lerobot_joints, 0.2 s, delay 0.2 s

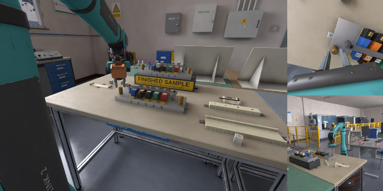R joints -19 -2 110 0 72 167, 590 178 884, 0 0 -100, 53 -85 0, 30. Base. Camera 24 -192 1107, 85 35 -39, 38 -92 1
{"j1.pos": -18.7, "j2.pos": -2.4, "j3.pos": 110.4, "j4.pos": -0.2, "j5.pos": 71.8, "j6.pos": 167.1, "grip.pos": 27, "forward.pos": 0.0, "left.pos": 0.0, "turn_left.pos": 0.0}

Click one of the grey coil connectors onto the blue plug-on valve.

{"j1.pos": -21.1, "j2.pos": 2.0, "j3.pos": 102.0, "j4.pos": -0.3, "j5.pos": 76.0, "j6.pos": 158.7, "grip.pos": 27, "forward.pos": 0.0, "left.pos": 0.1, "turn_left.pos": 0.0}
